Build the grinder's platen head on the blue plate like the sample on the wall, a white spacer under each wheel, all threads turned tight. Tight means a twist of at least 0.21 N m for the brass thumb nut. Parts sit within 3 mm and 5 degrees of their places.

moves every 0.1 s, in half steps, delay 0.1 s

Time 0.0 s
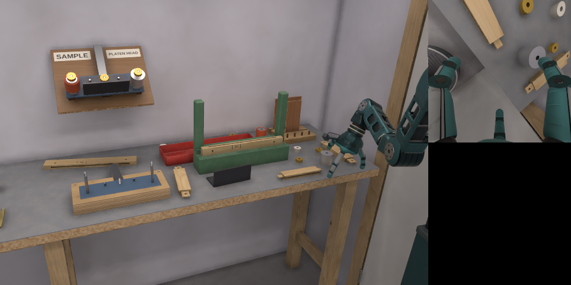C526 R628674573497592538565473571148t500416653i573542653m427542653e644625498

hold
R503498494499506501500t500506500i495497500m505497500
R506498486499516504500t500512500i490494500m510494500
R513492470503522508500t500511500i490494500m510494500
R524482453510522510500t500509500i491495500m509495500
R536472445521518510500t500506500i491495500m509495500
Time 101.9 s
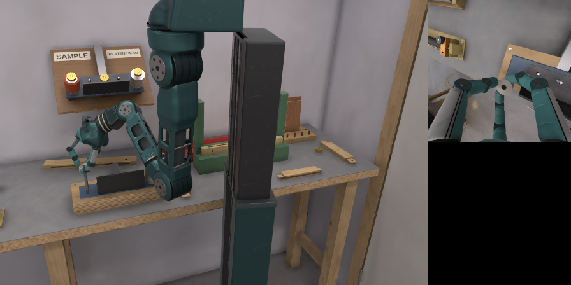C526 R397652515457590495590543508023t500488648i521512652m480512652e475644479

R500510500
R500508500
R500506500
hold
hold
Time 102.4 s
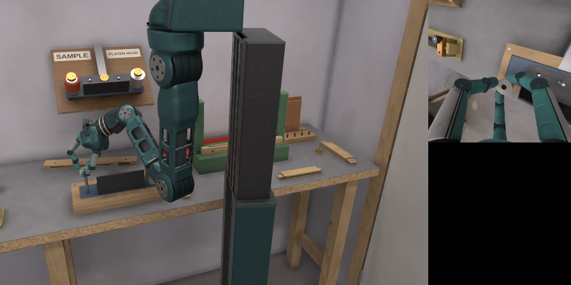C526 R397655515457590495590543508023t500488648i521512652m480512652e476644478

hold
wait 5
R500512500
R500524500
R500532500
R500536500
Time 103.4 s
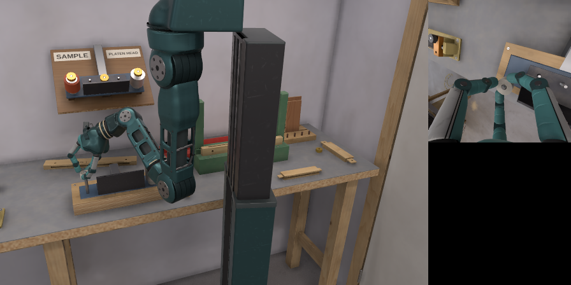C526 R397659515457590495590543508023t500488648i521512652m480512652e477644476

R500538500
R501542499
R500542500
R500542500
R500530500
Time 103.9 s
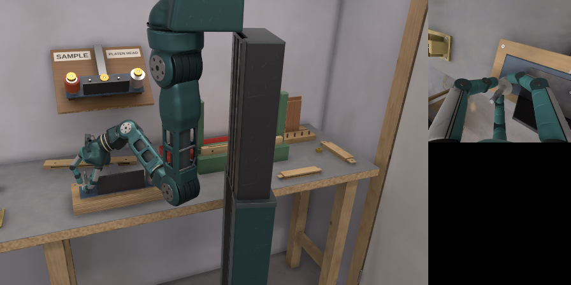C526 R397670515457590495590543508023t500488648i521512652m480512652e480644473

R500516500
R500508500t500495501i490494495m510494495
Rt500486504i500500499m500500499
R500502500t500480504i507504500m493504500
Ri508505500m492505500
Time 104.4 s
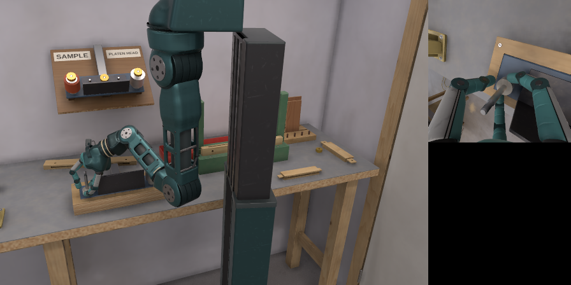C526 R397673515457590496590543508035t500475651i523513652m477513652e481644472

Ri508505500m492505500
Ri504502500m496502500
R500496500
R500478500
R500456500m501500500
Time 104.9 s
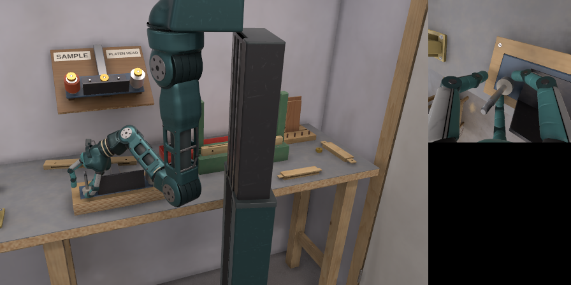C526 R397671515457590496590543508051t500467652i529517652m470517652e481644472

R500442500
R500436500i499500500
R499428499501500499500
R493422499506498497500t500496500i503502500m497502500
R476420496518494493500t500490500i508505500m492505500
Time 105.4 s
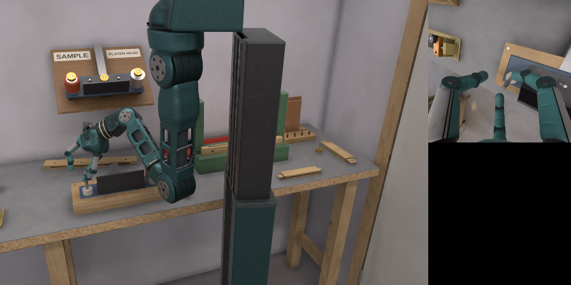C526 R397653515458591497590542510051t500466652i529517652m471517652e475644479

R455426494528490492500t500489500i509505500m491505500
R436442496533486504500t500493500
R428460498532486521500
R431472501530486530500
R438476503527488533500
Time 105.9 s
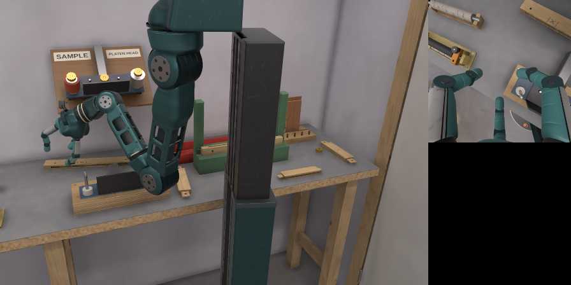C526 R380638515449584518584544532071t500456652i538522652m462522652e465643484

R448482501521492530500
R459488501517494523500
R476492501510496513500
hold
R500500500
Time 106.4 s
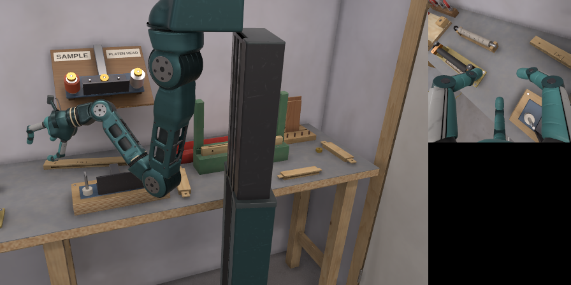C526 R370635516435571525574553542071t500456652i538522652m462522652e466643482

hold
hold
B495500496
B486500490
B476500483
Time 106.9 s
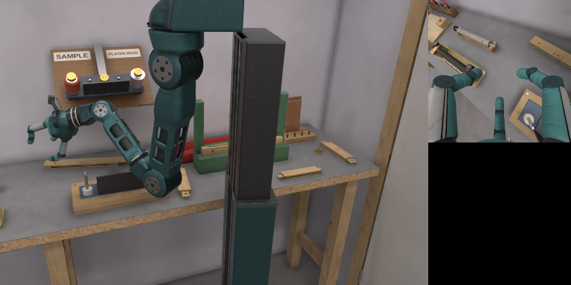C526 R373635518435572526574553541071t500456652i538522652m462522652e469643483

B467501476
B458501469
R507496501 B451502465
B444502460
B440502457
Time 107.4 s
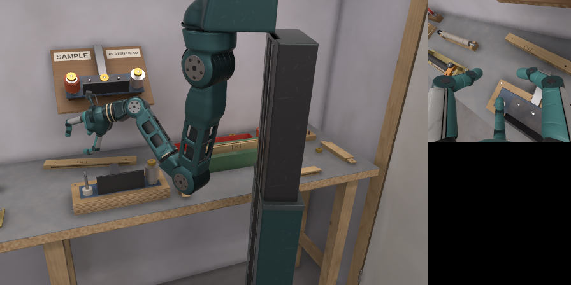C526 R403635534439571533579553532071t500456652i538522652m462522652e493643487

R503500500 B436503454
B433503450
B432503451
R501498499 B432503452
B434503453
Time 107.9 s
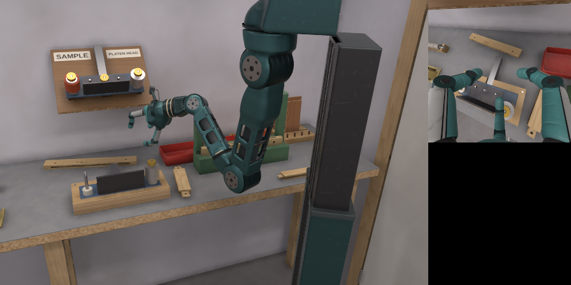C526 R452635551446571544583553517071t500456652i538522652m462522652e532643489

B438503456
B443503459
B449502463
B455502469
B463501474
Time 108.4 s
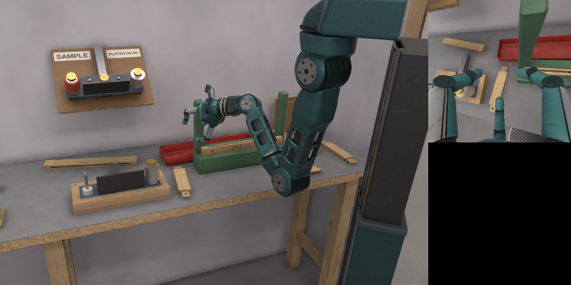C526 R495634558453571552585553504071t500456652i538522652m462522652e564643484

B472501481
R494502500 B482501487
B491501494
B498501491
B501501477
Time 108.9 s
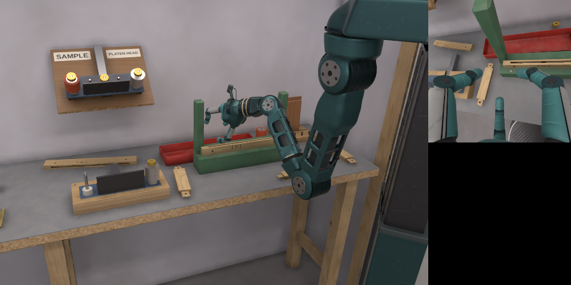C526 R507634558455571554585553500071t500456652i538522652m462522652e573643482

B501501458
B500501445
R506498500 B500501441
B500501447
R500500500 B500501460
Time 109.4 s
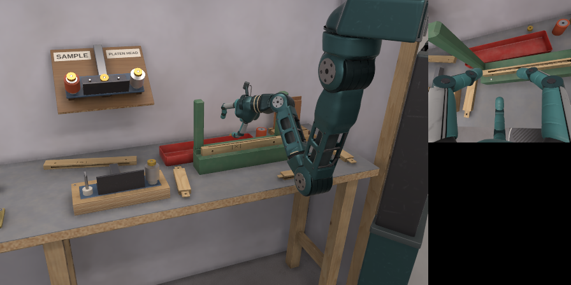C526 R527634574466571561583553484071t500456652i538522652m462522652e577643486

B500501478
R496500499 B504501491
B514500489
B528500476
B541499460
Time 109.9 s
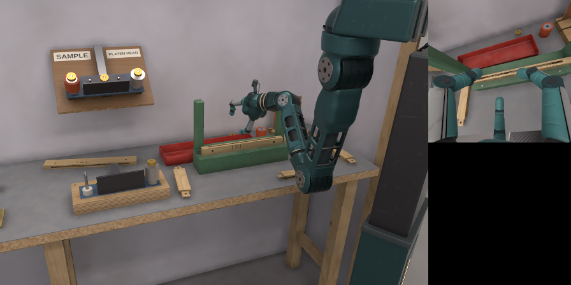C526 R530634581470571564582553479071t500456652i538522652m462522652e574643491

B551498449
R494506508 B558497443
B562496441
R504500501 B561496442
B556496447
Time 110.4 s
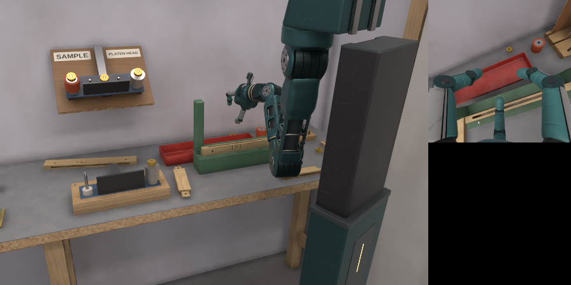C526 R530635613483571568577553464071t500456652i538522652m462522652e557643515

B549497454
B539497464
R501498496 B526498476
B512498490
R503496492
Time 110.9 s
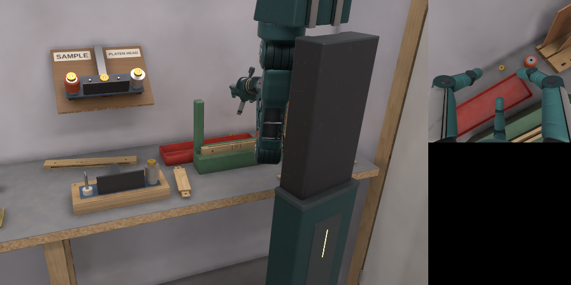C526 R534635633491572569572553455071t500456652i538522652m462522652e549643532

hold
hold
R497500503
hold
hold
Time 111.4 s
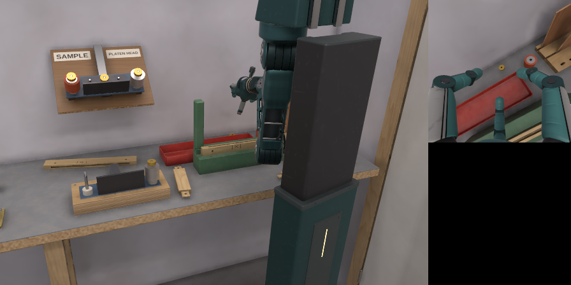C526 R534635631491571569572553455071t500456652i538522652m462522652e549643531

hold
R501498496
hold
R500500503 B500500500
R508508514496498496500
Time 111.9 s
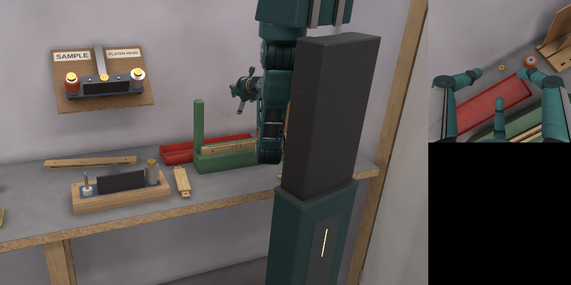C526 R534634631491571569572553455071t500456652i538522652m462522652e549643531

R520516526487494490500
R532522538483490483500
R542528548482488476500
R549538555482488467500
R555544558483488460500
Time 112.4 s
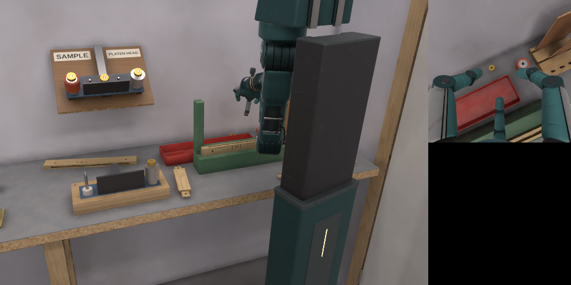C526 R543642642500582558584531456071t500456652i538522652m462522652e552639547

R552548555486490455500
R546552550489494452500
R542554545493496450500
R539554543495498452500
R534550537493498456500
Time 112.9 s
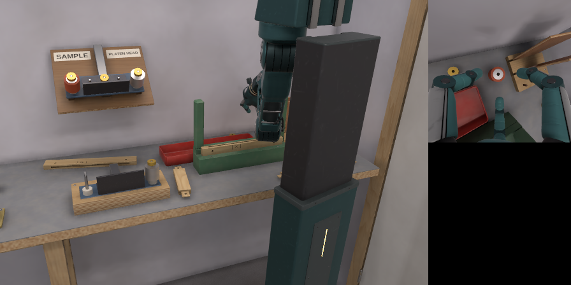C526 R557656655533580550591487460071t500456652i538522652m462522652e551634559

R530544530494498463500
R523536523496498473500
R515530516497500483500
R507520507499500490500
R501512501
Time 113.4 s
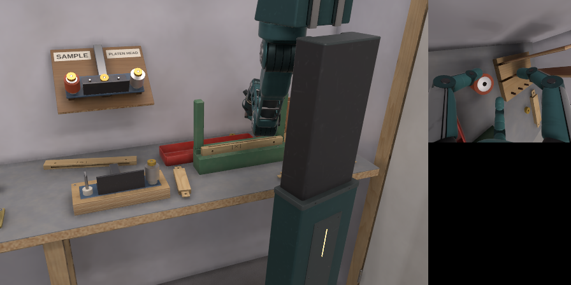C526 R563666661550573547586465462071t500456652i538522652m462522652e549631563

hold
R500502500
hold
hold
R500514500
R499528499501500501500
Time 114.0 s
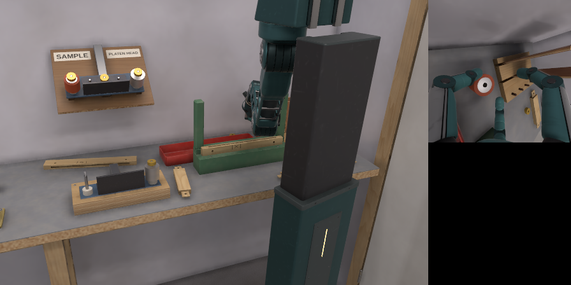C526 R563667661551572547586465462071t500456652i538522652m462522652e549631562

R499534499
R500532500
R500528500
R500522500t500502500i498499500m502499500
R499514499t500508500i493496500m507496500
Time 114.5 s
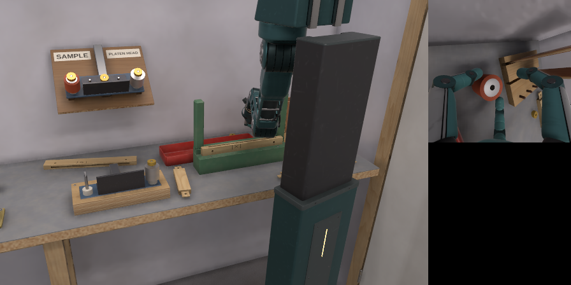C526 R563675661550572547586466461071t500456652i538522652m462522652e549632561

R499510499t500512500i490494500m510494500
Rt500511500i490494500m510494500
Rt500506499i492495498m508495498
Rt500515494i482489492m520488491
Rt500525489i472484484m532481482
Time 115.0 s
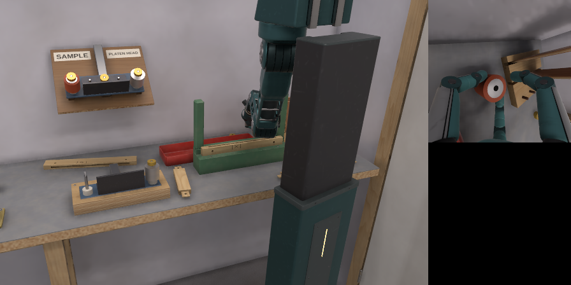C526 R563677661550572547586466462047t500466652i523513650m470517652e549632561

Rt500527488i475486485m533481481
Rt500530487i483490490m536479480
Rt500529488i496498500m535480481
Rt500527490i503502505m532481484
Rt500524491i505503505m530483486
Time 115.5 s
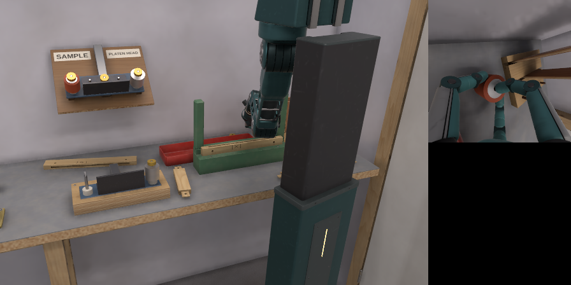C526 R563677661550572547586466462029t500467652i501500638m471517652e549632561

Rt500521492i507504506m527485488
Rt500518494i508505506m523486490
R500498500t500516495i508504505m520488492
R500490500t500514496i506504503m519489493
R500482500m518489494
